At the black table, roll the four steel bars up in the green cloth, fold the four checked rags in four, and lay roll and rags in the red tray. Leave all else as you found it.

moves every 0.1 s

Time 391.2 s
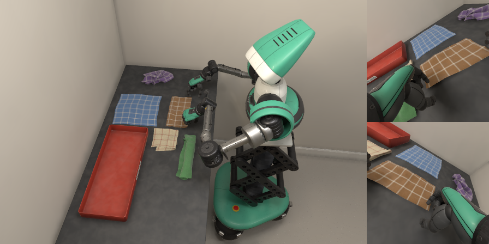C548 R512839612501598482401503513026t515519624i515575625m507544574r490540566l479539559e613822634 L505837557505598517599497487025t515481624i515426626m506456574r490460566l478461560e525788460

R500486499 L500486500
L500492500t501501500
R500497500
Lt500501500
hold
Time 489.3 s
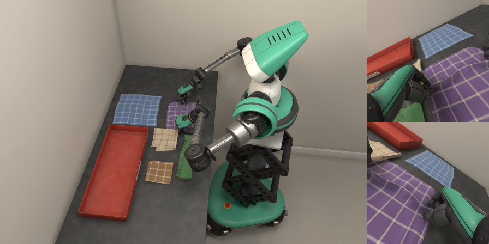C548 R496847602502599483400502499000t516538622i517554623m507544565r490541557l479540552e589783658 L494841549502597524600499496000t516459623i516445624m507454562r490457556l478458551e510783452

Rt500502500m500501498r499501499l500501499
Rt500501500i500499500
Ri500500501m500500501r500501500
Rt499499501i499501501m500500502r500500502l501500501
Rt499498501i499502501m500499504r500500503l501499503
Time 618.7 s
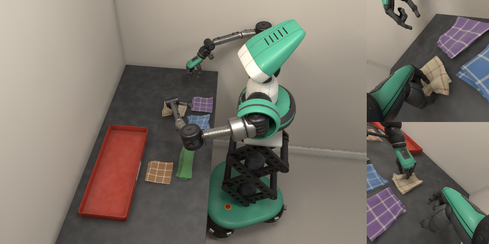C548 R511818630505599487403502477026t515519624i516575625m506544575r490540566l479539559e612761664 L480844581486599504488503401020t515478624i515429626m506456574r490460566l479462559e504779477

L499493492497500500500t500504500i500496500
L499489491t500502500i499498500
L499485492499499500500t500503500i499497500
L499482493500498500500i500498500
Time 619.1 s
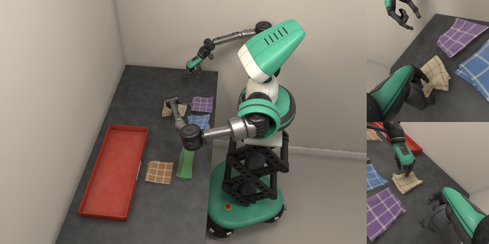C548 R511818630505599487403502477026t515519624i516575625m506544575r490540566l479539559e612761664 L480840578486599502488500401025t515481624i515425626m506456574r490460566l479462559e504776474

L500482496501494499500
L500485497501491498500
L499491498502486497500e499490494
L499495499502483497500
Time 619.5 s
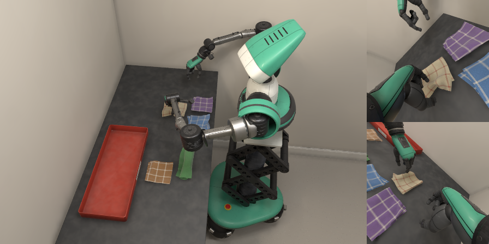C548 R511818630505599487403502477026t515519624i516575625m506544575r490540566l479539559e612761664 L480834576488599502500502400027t515483624i515424626m506456574r490460566l479462559e504773471

L500498499502481496500
L500497500503481497500
L500498499503481497500
L500498499503481497500
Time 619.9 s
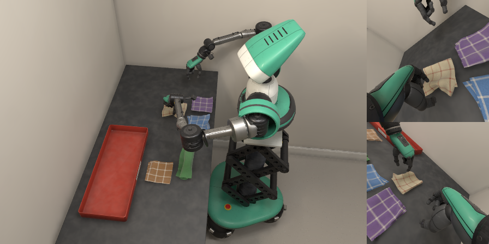C548 R511818630505599487403502477026t515519624i516575625m506544575r490540566l479539559e612761664 L480834576492600503526505404028t515483624i515424626m506456574r490460566l479462559e504771469

L500499500502481496500
L499499500502481496500
L499499500502481496500
L500498499502481497500e500502501
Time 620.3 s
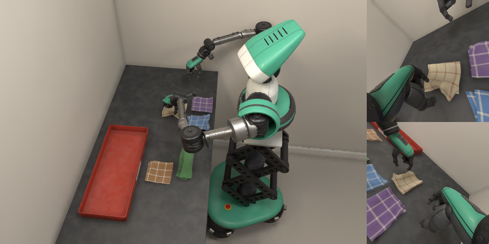C548 R511818630505599487403502477026t515519624i516575625m506544575r490540566l479539559e612761664 L479833576497600504551506414028t515483624i515424626m506456574r490460566l479462559e504773469

L501498499502481497500
L500498499503481497500
L500498499503481496500
L500499499502481496500
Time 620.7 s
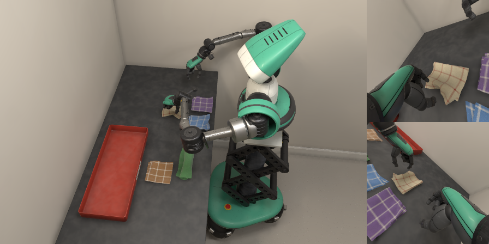C548 R511818630505599487403502477026t515519624i516575625m506544575r490540566l479539559e612761664 L479833576500600508572506430028t515483624i515424626m506456574r490460566l479462559e504775470

L500498499502480497500
L500499499502480497500t501501500i500499500e500503506
L500498499502481497500
L500498499502481497500t500501500
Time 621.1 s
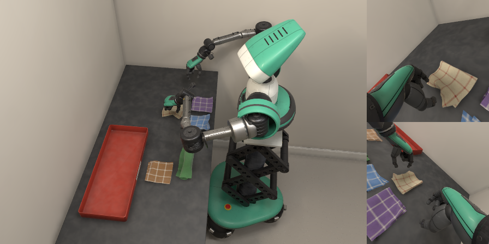C548 R511818630505599487403502477026t515519624i516575625m506544575r490540566l479539559e612760664 L479832575502599511588504452028t515483624i515423626m506456574r490460566l479462559e504777472

L500499499502481496500
L500499499502481496500
L500499499502483497500
L500498500502485498500e499500508
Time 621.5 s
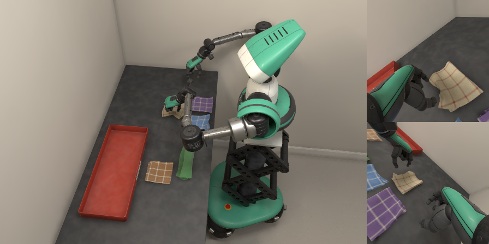C548 R511818630505599487403502477026t515519624i516575625m506544575r490540566l479539559e612761664 L479832575504599515597500476029t515483624i515423626m506456574r490460566l479462559e504779476

L500499500501489498500
L500499500500493499500
hold
L500500500500499500500
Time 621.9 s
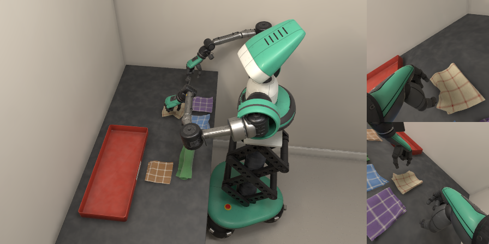C548 R511818630505599487403502477026t515519624i516575625m506544575r490540566l479539559e612761664 L479831575504599517599499488029t515483624i515423626m506456574r490460566l479462559e504779478

hold
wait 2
L502501499
L505504499t500499500i500501500
L509508498499500500500
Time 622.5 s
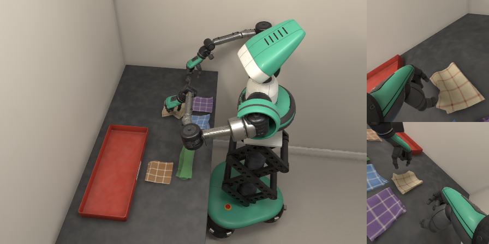C548 R511818630505599487403502477026t515519624i516575625m506544575r490540566l479539559e612761664 L480832575504598517599498488029t515483624i515423626m506456574r490460566l479462559e504779478

L512512498
L515516498498500500500i500501500
L516518497i500502500
L514517498498500500500t500499500i500501500
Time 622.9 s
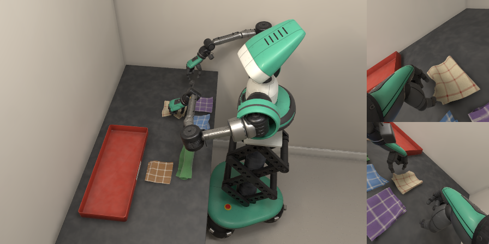C548 R511818630505599487403502477026t515519624i516575625m506544575r490540566l479539559e612761664 L485838574504599515599498488027t515483624i515424626m506456574r490460566l479462559e505782478

L511515498
L507513500
L503511500
L501509500e500501502
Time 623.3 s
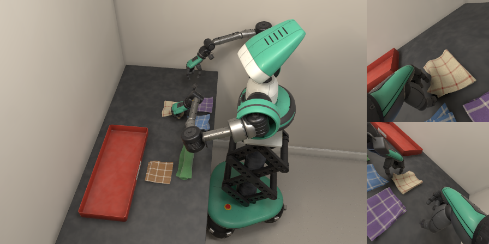C548 R511818630505599487403502477026t515519624i516575625m506544575r490540566l479539559e612761664 L489844574504599514599498488026t515482624i515425626m506456574r490460566l479462559e506785479

L500507500
L500505500
L500503500
hold
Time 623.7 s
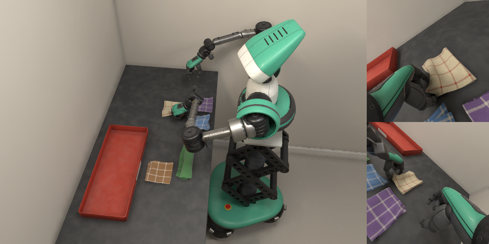C548 R511818630505599487403502477026t515519624i516575625m506544575r490540566l479539559e612761664 L489846574503599514599498488026t515482624i515425626m506456574r490460566l479462559e506785479

hold
Lt500499500i500502500
Lt500493499i500508499m500500499r500500499l500499499
Lt500487498i501514498m500500497r500500497l501500498
Lt501484497i502516496m500500497l501500497
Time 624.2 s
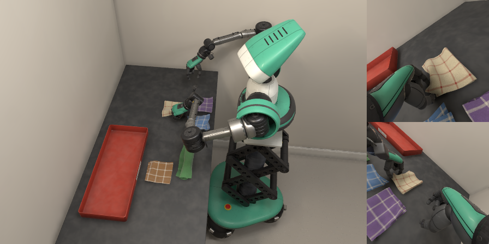C548 R511818630505599487403502477026t515519624i516575625m506544575r490540566l479539559e612761664 L489846574503599514599498488012t515473623i516435624m506456572r490460564l479461558e506785479

Lt501492499i501509498m500500497r500500497l501500497
Lt500508502i499491502m500500502r500500502l500500502
Lt499509502i498490503m500500502r500500502
Lm500500502r500500502
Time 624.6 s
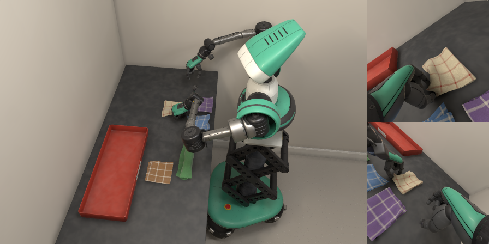C548 R511818630505599487403502477026t515519624i516575625m506544575r490540566l479539559e612761664 L489846574503599514599498488015t515475624i516433625m506456573r490460565l479461559e506785479

Li499495501m500500502r500500501
Lt500497500i500499500
Lt500492499i500504499m500500499r500500499l500499499
Lt500499500i500500501m499500500r500500501l500500501
Lt501493499i501507499m500500499r500500499l500500499
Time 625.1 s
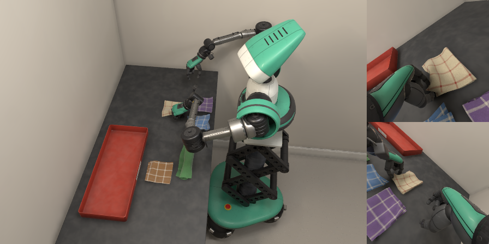C548 R511818630505599487403502477026t515519624i516575625m506544575r490540566l479539559e612761664 L488846574503599514599498488010t515471624i516434625m506457573r490460565l479461559e506785479

Lt500501501i500499501m500500501r500500501l500500501
Lt500497499i500503499
Lt501490497i501510497m500500498r500499498l500499498
Lt502481494i503519494m500500497r500500497l501500497
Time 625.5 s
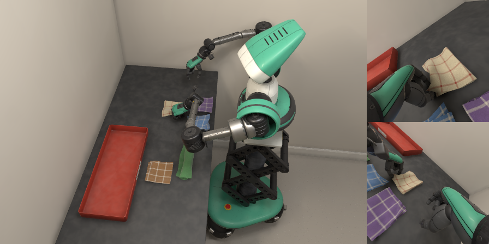C548 R511818630505599487403502477026t515519624i516575625m506544575r490540566l479539559e612761664 L489846574503599514599498488003t516466623i516440624m506457573r490460565l479461559e506785479

Lt502482494i503517494m500500497r500500497l501500497
Lt501488496i501511496m500500497r500500497l501500498
Li501512496m500500497r500500497l500500498
Li501511496m500500497r500500497l500500498
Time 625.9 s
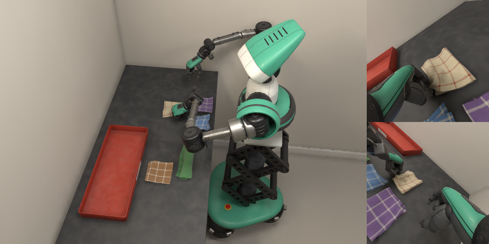C548 R511818630505599487403502477026t515519624i516575625m506544575r490540566l479539559e612761664 L489846574504599514599498488000t516461622i517446623m506457569r490460561l479460555e506785479

Lt501490497i501509497m500500497r500500497l500500498
Lt500494499i500505499m500500497l500499498
Lt500497500i500502500m500500497r499499497l500499498
Lt500498500i500501500
